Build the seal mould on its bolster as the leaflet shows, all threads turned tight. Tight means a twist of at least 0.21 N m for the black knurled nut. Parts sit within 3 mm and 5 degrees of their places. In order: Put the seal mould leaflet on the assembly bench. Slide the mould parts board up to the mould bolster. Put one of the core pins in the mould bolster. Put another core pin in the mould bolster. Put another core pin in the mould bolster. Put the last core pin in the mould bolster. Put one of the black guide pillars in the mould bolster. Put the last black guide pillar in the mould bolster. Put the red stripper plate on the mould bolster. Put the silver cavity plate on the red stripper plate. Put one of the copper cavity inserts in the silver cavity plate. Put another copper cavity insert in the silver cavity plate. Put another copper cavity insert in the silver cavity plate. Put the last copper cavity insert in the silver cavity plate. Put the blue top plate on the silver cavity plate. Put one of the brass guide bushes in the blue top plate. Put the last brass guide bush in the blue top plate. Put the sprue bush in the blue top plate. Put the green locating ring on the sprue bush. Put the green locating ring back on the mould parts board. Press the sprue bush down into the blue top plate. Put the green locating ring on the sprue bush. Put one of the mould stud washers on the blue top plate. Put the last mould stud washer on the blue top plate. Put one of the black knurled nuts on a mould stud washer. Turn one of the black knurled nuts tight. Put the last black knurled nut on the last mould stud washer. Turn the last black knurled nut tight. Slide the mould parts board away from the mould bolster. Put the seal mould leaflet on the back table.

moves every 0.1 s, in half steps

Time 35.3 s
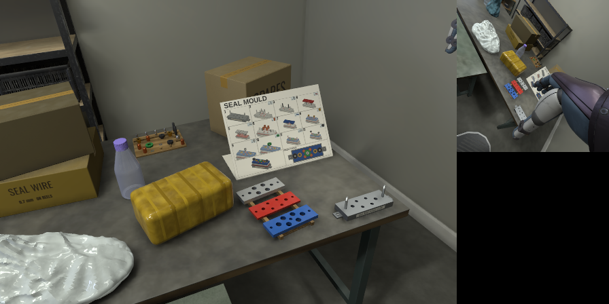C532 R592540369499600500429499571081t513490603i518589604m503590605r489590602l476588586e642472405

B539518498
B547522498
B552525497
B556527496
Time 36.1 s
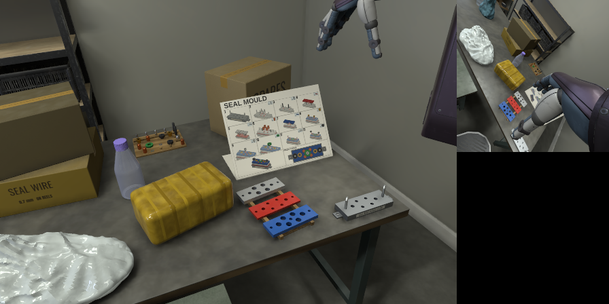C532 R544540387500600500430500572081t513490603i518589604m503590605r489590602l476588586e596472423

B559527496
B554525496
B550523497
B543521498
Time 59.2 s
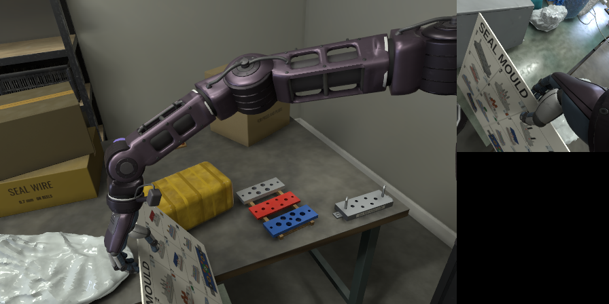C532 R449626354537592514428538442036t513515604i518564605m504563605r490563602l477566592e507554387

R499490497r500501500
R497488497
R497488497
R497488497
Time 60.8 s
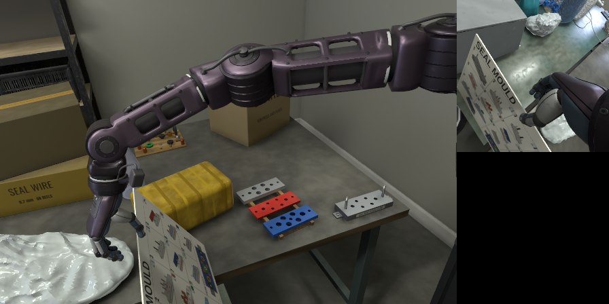C532 R445614353537592514428538442041t513513604i518566605m504566605r490567602l477568592e505548382

R503464499
R502476501
R504490500
hold
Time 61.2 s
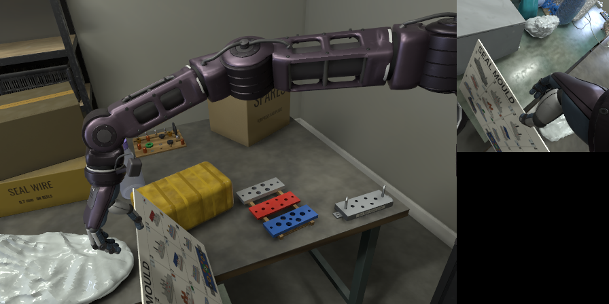C532 R445610353537592514428538442042t513512604i518567605m504566605r490567602l477568592e505545384

hold
hold
R495476498
R486456496
R480454495500508511500
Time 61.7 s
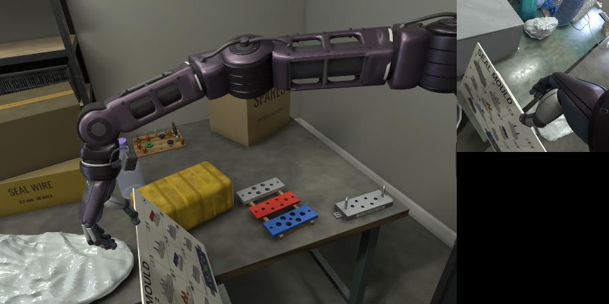C532 R443606353537592514428538442042t513512604i518567605m504566605r490567602l477568592e505544382

R478464495500516524500
R475472497499520530500
R471478496499522532500
R466482493499522532500
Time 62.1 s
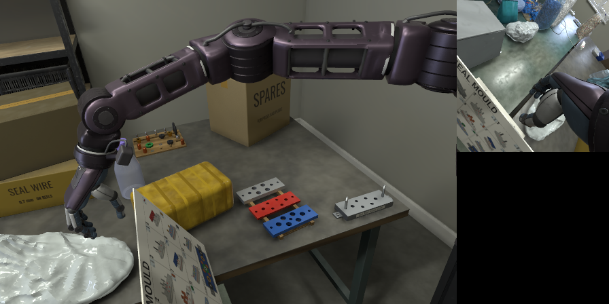C532 R437600352521597510415523452042t513512604i518567605m504566605r490567602l477568592e506538388

R462484492499522532500
R461484493499522532500e503480499
R461484493498522534500e500484496
R461484493498522534500e499494493
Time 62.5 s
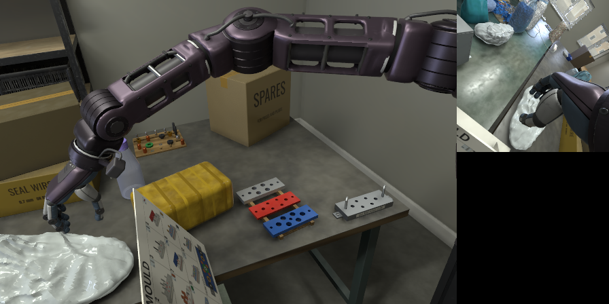C532 R428597351499600507406501466042t513512604i518567605m504566605r490567602l477568592e506535388

R461486493499522532500e500506491
R462486492499524532500e497514488
R462486492499524532500
R463486494499522530500
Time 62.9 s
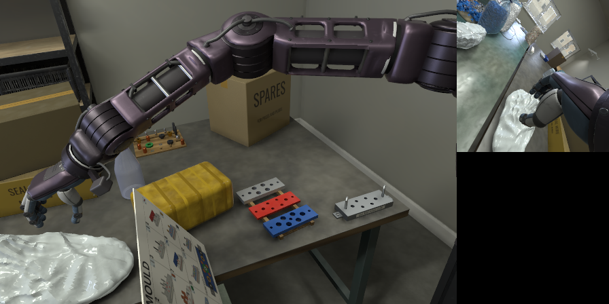C532 R418594350478597508404479482042t513512604i518567605m504566605r490567602l477568592e506537385

R466486493500520529500
R476490496500514524500
R485492495499510517500
hold
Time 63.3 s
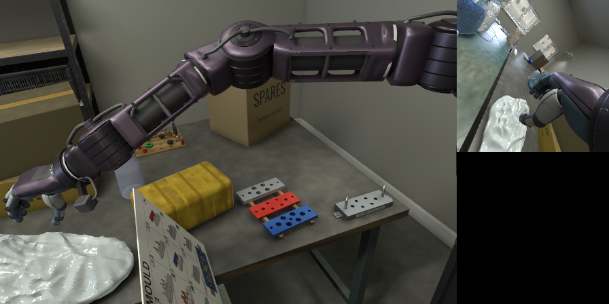C532 R412592349463592511407464492042t513512604i518567605m504566605r490567602l477568592e505539381

R499496497
hold
hold
hold
Rt504502501i500503500m500501500
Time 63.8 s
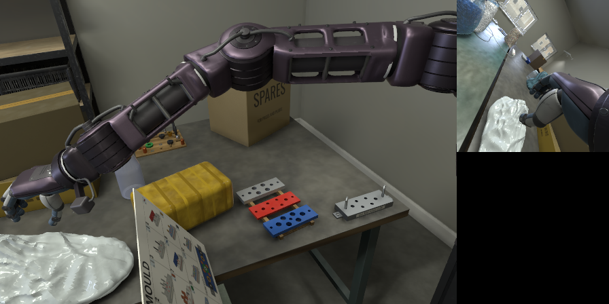C532 R411592349462592511407463493042t513512604i518567605m504566605r490567602l477568592e505540380

Rt525515499i501514499m500511502r500504501l500501500
Rt542534488i502532493m500532500r499517500l498508498
Rt540550473i504544482m500549489r497535494l495516495
Rt516556463i504535481m500546481r496544483l492525487
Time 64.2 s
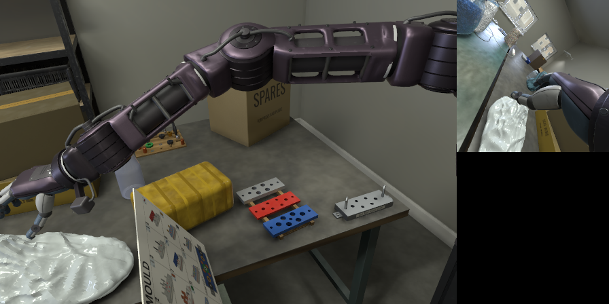C532 R411592349462592511407463493044t554542594i520598599m504598605r488585602l474576590e505540380

Rt490546468i502518487m500529482r497535481l493524484
Rt489525481i501507494m500512490l495518486
Rt498507493i500501499m500502498l498509493
Rt499497504i501494505m500484511r500494505l499502499
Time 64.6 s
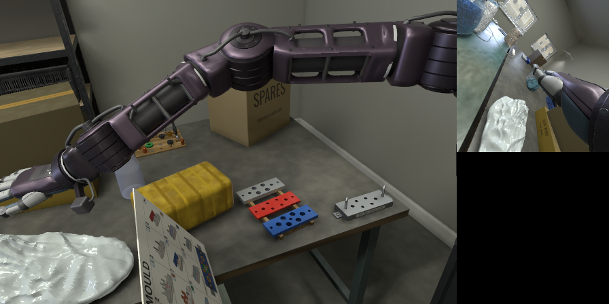C532 R411592349462592511407463493025t551585563i522618585m503626588r485620584l467602573e505540380

Rt493490512i502488510m500436515r503455518l502483512
Rt484486514i502484512m501412484r505419498l509445510
Rt478485511i501482511m501431454r506424463l514432481
Rt483493504m501470455r502458451l511452460
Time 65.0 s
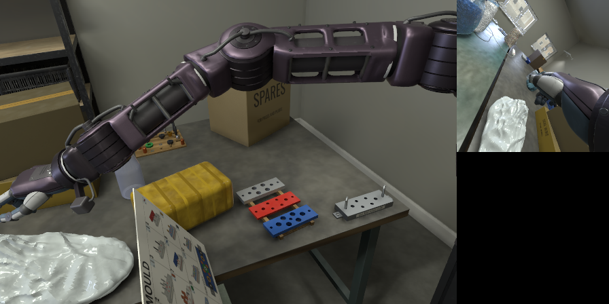C532 R411592349462592511407463493000t536571578i524600598m504537579r491540584l475547583e505540380

Rt491498499i500492504l507484464
Rt498498500m500500494
Rt500497502m500501496r500501495
Rt500497502l500500498 B502499497
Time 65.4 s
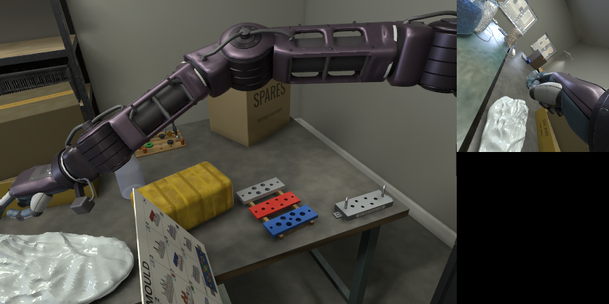C532 R411592349462592511407463493000t528567579i524592602m505534556r492531551l481531547e505540380

Rt500498501m500500498 B507496490
B513491480
R499502502 B520485468
B528480458
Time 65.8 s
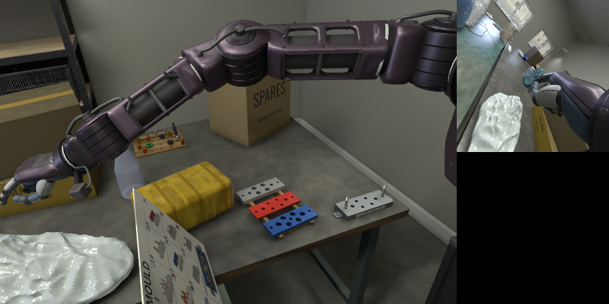C532 R407591361463592513407463498000t528566580i524592602m505534554r492532549l481531546e501540388

B534476448
B538472441
B542469434
B546466428
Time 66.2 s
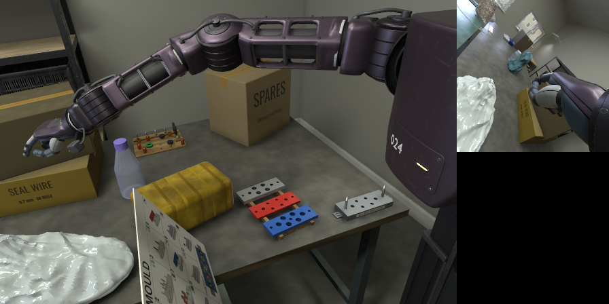C532 R396592397465592519408463512000t528565580i524592602m505534554r492532549l481531546e493540413

B548463423
B549461421
B550461420
B550462421
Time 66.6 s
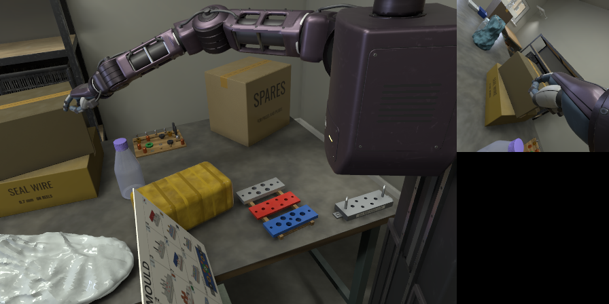C532 R392592463471592527414463536000t528565580i524592602m505534554r492532549l481531546e490540449

B549463423
B546465428
B543468432
B539471438
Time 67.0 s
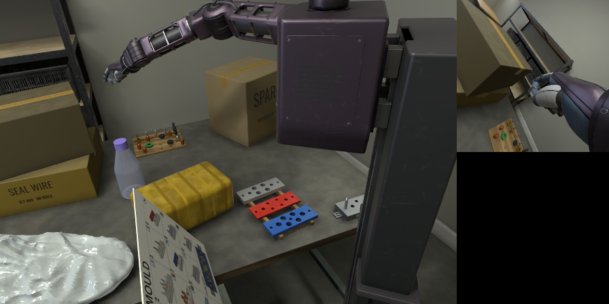C532 R402592517478592532424463554000t528565580i524592602m505534554r492532549l481531546e494539482

B533475447
B528479456
B522485466
B515490476
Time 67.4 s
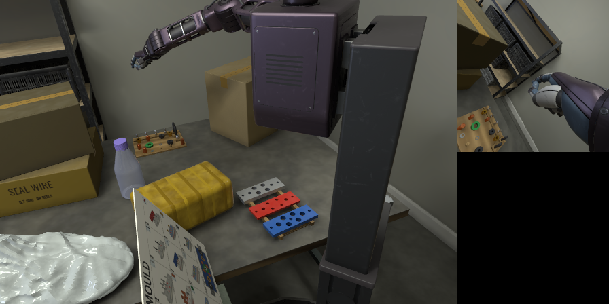C532 R414592550483592535432463564000t528565580i524592602m505534554r492532549l481531546e501539502

B508495487
hold
hold
hold
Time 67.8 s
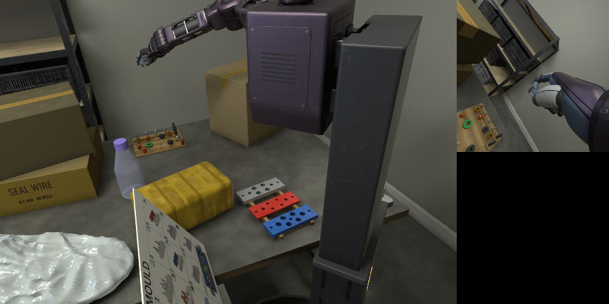C532 R416592554483592536434463565000t528565580i524592602m505534554r492532549l481531546e502539505

hold
hold
hold
hold
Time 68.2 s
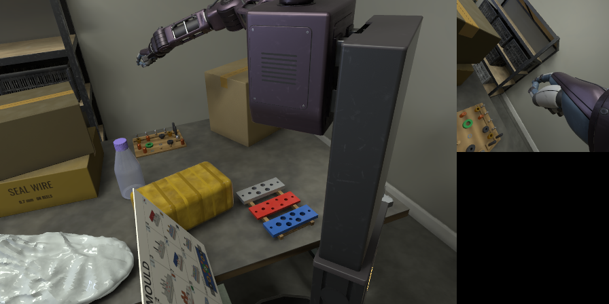C532 R416592554483592536434463565000t528565580i524592602m505534554r492532549l481531546e502540505

hold
R501500497
R501506497e500510500
R501512497e500514500
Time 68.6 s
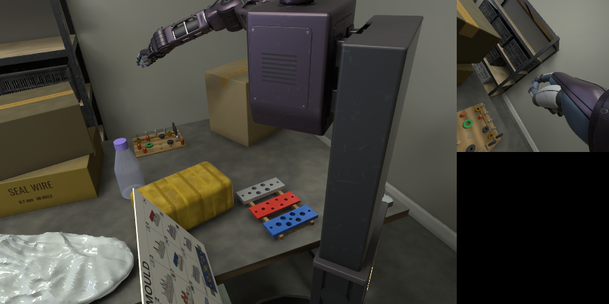C532 R416593554483592536434463565000t528565580i524592602m505534554r492532549l481531546e502540505

R501520497e500522500
R501526497e500530500
R500536496e500540500
R500540496e500544500
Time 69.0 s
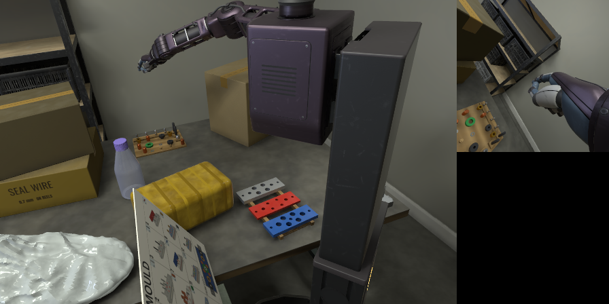C532 R416599554483592536434463565000t528565580i524592602m505534554r492532549l481531546e501546505

R501548497e499546498
R501554497e499552498
R501554497e499554498
R500548496e500552500
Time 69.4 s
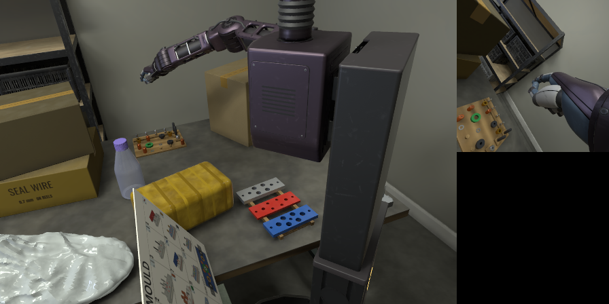C532 R416610554483592536434463565000t528565580i524592602m505534554r492532549l481531546e501557505

R500546496e500550500
R503546497e503548501
R503544497e500546500
R501544497e500546500
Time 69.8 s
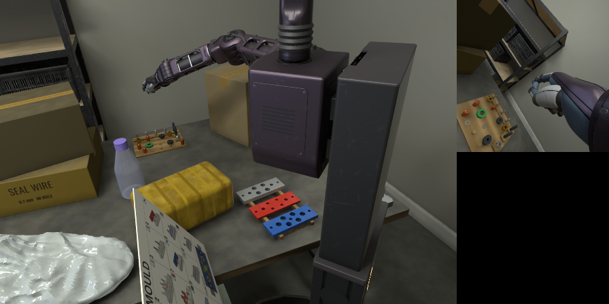C532 R417620554483592536434463565000t528565580i524592602m505534554r492532549l481531546e501567505

R501538497e500542500
R501538497e500542500
R501542497e500546500
R501546497e500548500
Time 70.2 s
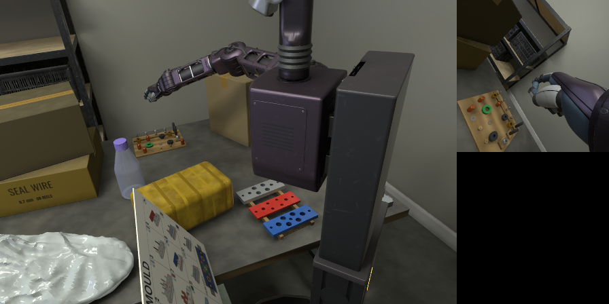C532 R417629554483592536434463565000t528565580i524592602m505534554r492532549l481531546e501576505

R501540497e500542500
R501534497e500536500
R501528497e497532499
R501534497e500536500
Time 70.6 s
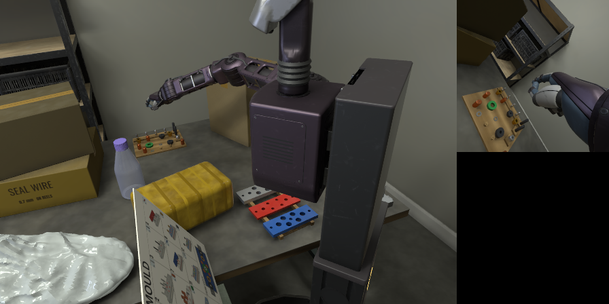C532 R417636554483592536434463565000t528565580i524592602m505534554r492532549l481531546e501584505

R500532496e500536500
R501536497e500540500
R501542497e500544500
R501540497e500542500
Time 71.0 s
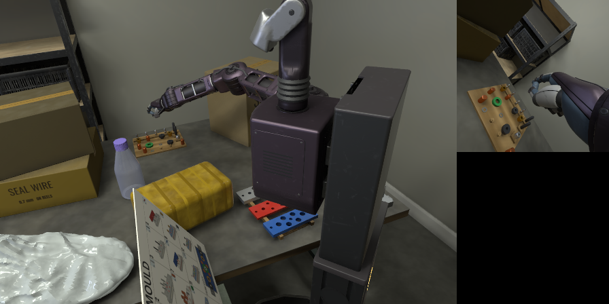C532 R417645554483592536434463565000t528565580i524592602m505534554r492532549l481531546e501592505

R501532497e500536500
R501536497e500540500
R501544497e500546500
R501540497e500542500
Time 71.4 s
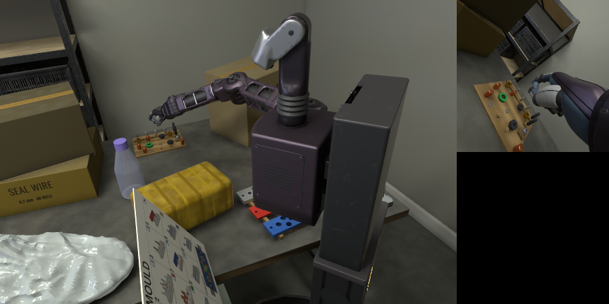C532 R417652554483592536434463565000t528565580i524592602m505534554r492532549l481531546e501600505

R501530497e500534500
R501534497e500538500
R501542497e500546500
R501546497e500550500
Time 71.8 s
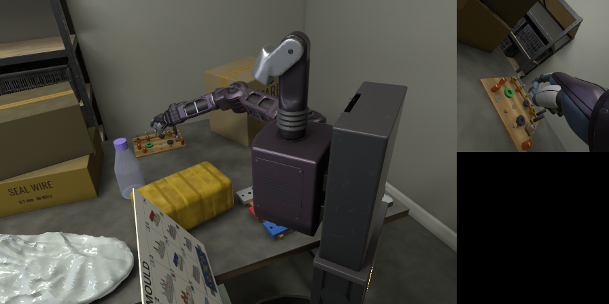C532 R417661554483592536434463565000t528565580i524592602m505534554r492532549l481531546e501608505

R501546497e500548500
R501546497e500548500
R500544496e500548500
R499540498e499544498
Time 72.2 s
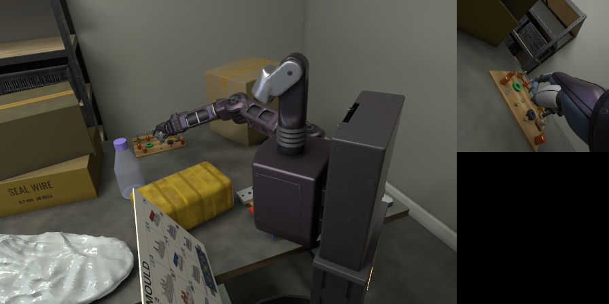C532 R417671554483592536434463565000t528565580i524592602m505534554r492532549l481531546e501618505

R501536497e500542500
R501528497e503534501
R501520497e503526501
R501512497
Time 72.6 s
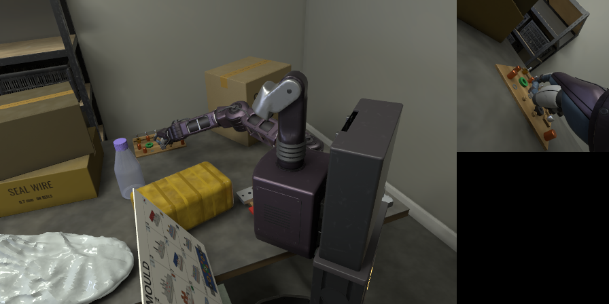C532 R417678554483592536434463565000t528565580i524592602m505534554r492532549l481531546e502625505

hold
hold
hold
R505510511499500498500
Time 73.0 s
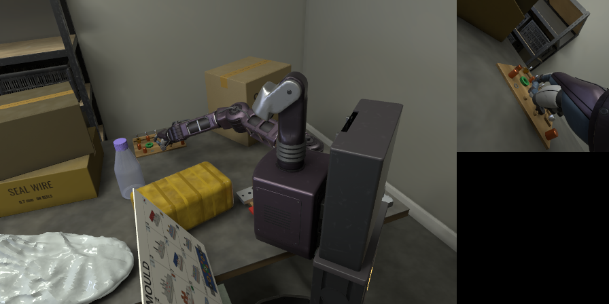C532 R417678554483592536434463565000t528565580i524592602m505534554r492532549l481531546e502626505

R510522522
R513530525497502497500
R512530523
R508524514
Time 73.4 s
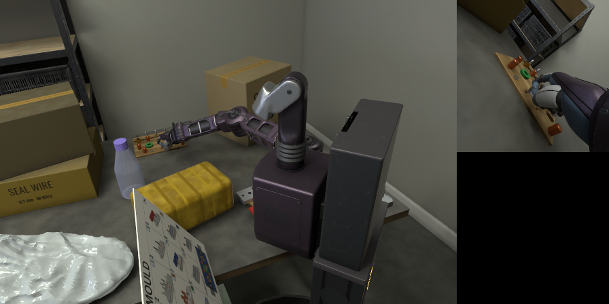C532 R419684559485593534434465566000t528565580i524592602m505534554r492532549l481531546e501630505

R505520506
R503518501
R500516500
R499508498
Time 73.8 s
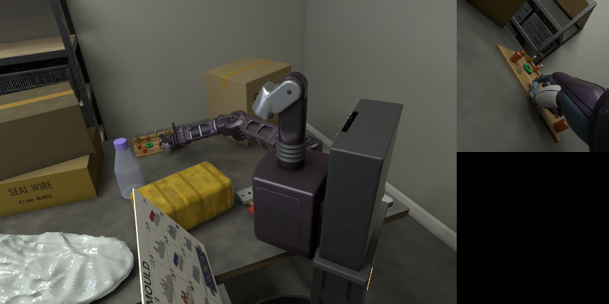C532 R419688560485593534434465566000t528565580i524592602m505534554r492532549l481531546e500634504

R500504496499500498500
R503498492
R505498487497500499500
R508496483497498499500
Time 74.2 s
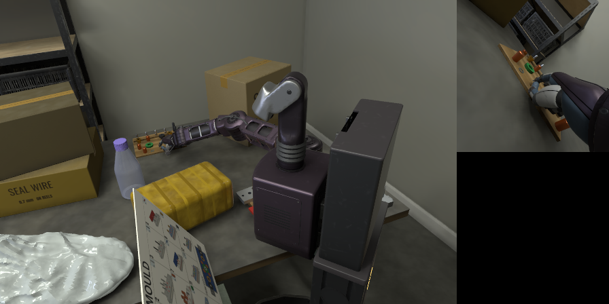C532 R419689560486593533433466567000t528565580i524593602m505534554r492532549l481531546e500633504

R508496479496498500500i500499500
R512496468493496499500
R514496459492496497500i501494502
R516498453489494496500i501491504
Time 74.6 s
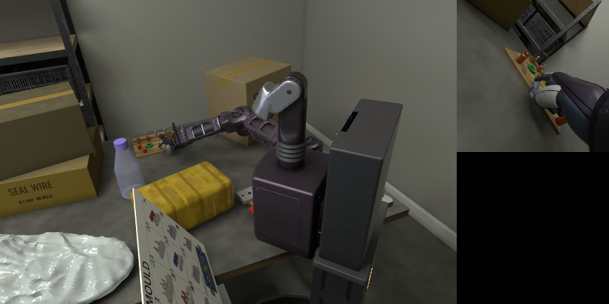C532 R422688554486595529432470567000t528565580i525597600m505534554r492532549l481531546e505630507

R518496457489496494500i500493503
R518494457489496494500i500499500e522474510
R517494455489494496500e522474510
R519494454489494496500
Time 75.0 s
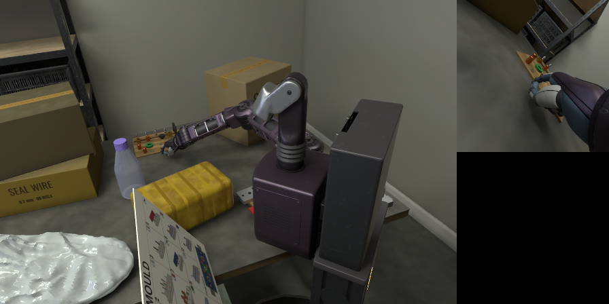C532 R425687545488597521429477566000t528565580i524591602m505534554r492532549l481531546e510625510

R517494455489496496500i500501500
R517494455489496496500
R515496456489494496500
R516494458489494496500
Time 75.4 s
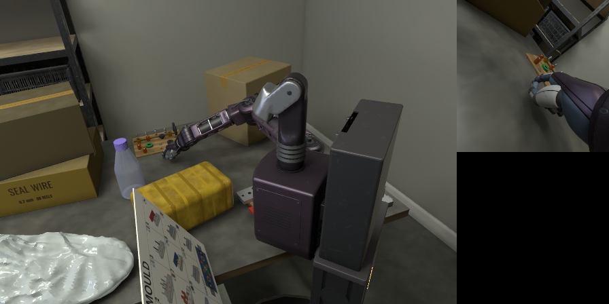C532 R429687536490599513426484565000t528565580i524592602m505534554r492532549l481531546e514623512

R515494460490496498500
R511496466492498497500
R509498476495498498500
R504498485
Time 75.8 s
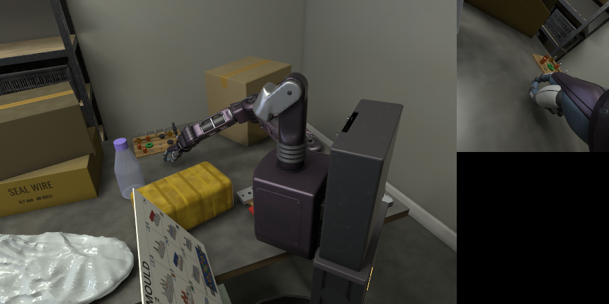C532 R431686529492599508424489564000t528565580i524592602m505534554r492532549l481531546e516621513

R502496495
R500488500
R501478502
R507464501
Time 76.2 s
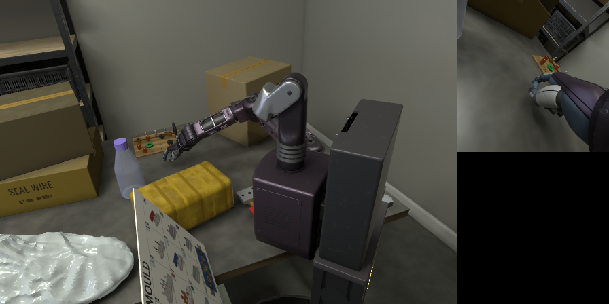C532 R431685529492599507424489564000t528565580i524592602m505534554r492532549l481531546e517620513

R513454501e519470503
R516452502
R513462499
R506478499497500499500
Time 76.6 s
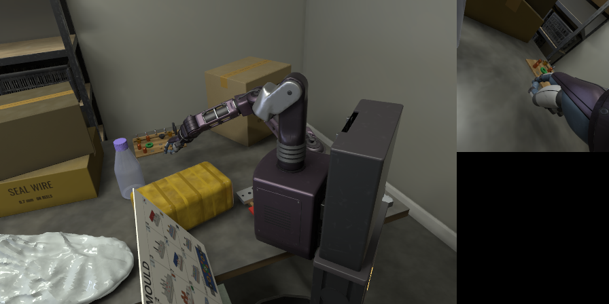C532 R434675529492599507424489564000t528565580i524592602m505534554r492532549l481531546e521615513

hold
R499498498500500500500
hold
hold
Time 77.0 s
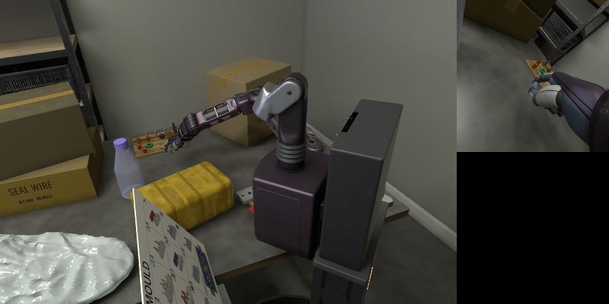C532 R434674529492599507424489564000t528565580i524592602m505534554r492532549l481531546e521615513

Rt501501500i500502499m500500501
Rt508504499i500509495m500498512r500499504l500500501
Rt515511495i499516491m499517543r499503530l500499514
Rt516516489i498522484m499563548r496537551l494516537
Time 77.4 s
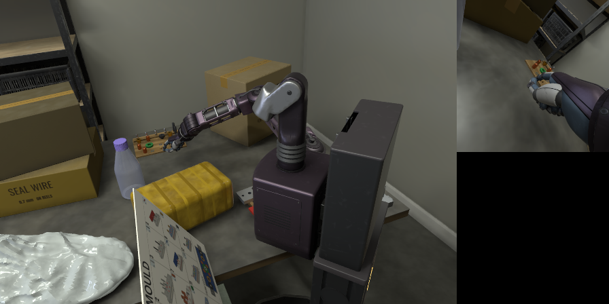C532 R434675529492599507424490564000t539572578i524605595m504537585r491529568l482530554e521615513

Rt512517484m499593519r494585531l486555535
Rt504512486i499509492m500574493r495582505l482570511
Rt500507490i500506494r497549485l489553491
Rt499503496i500502498l498521489
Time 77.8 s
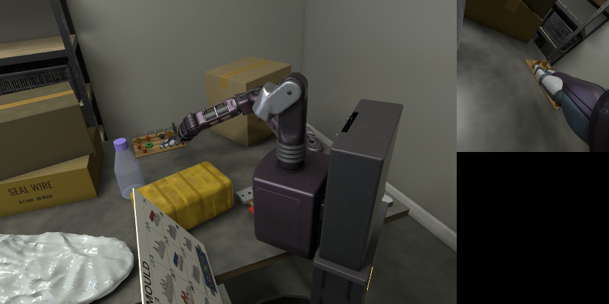C532 R434675529492599507424490564021t547587562i523619583m504623592r486615588l465598577e521615513

Rt501499500i499487508m500494504r500499500l501504497
Rt504496503i497465512m500473510r501484508l502493504
Rt505494505i497457505m500457506r503465508l504477508
Rt506495504i498465496m500459497r503458500l506465503
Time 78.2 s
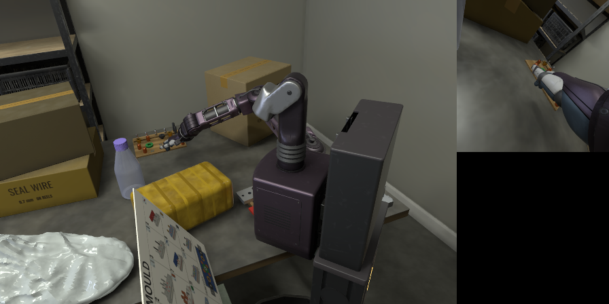C532 R434675529492599507424490564000t551583565i520579593m504588600r488589597l469583583e521615513

Rt504496502i499483495r502468493l506468496
Rt502498501i500493496
Rm500496498l501494496
Ri500499499l500498498
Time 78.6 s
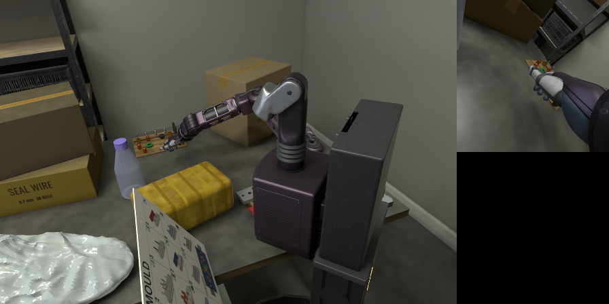C532 R434675529492599507424490564000t554580567i519568588m504572594r489566589l473558577e521615513

R496500506502500504500
R486504517504500509500
R474510534506500517500
R463512545506500524500
